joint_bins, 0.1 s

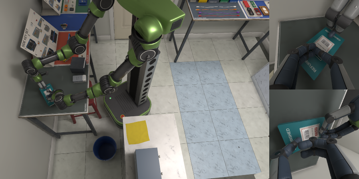R joints 2 31 61 -6 -91 -94, 651 -175 82, -1 56 -83, -3 82 56, 6, tips 0 -44 146, 12 -21 106, -12 -21 106. L joints -18 28 49 63 -73 22, 650 -121 62, 52 -58 -63, -74 -67 0, 0, tips 0 6 144, 12 -4 146, -12 -2 143. Torso joints 728. Base. Camera 501 677 1332, -30 -35 -89, -83 56 6

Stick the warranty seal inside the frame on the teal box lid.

128 128 128 128 128 128 32 128 128 128 128 128 128 128 128 128 128 128 128 128 128 128 0 128 128 128 128 128 128 128 128 128 128 128 128 128
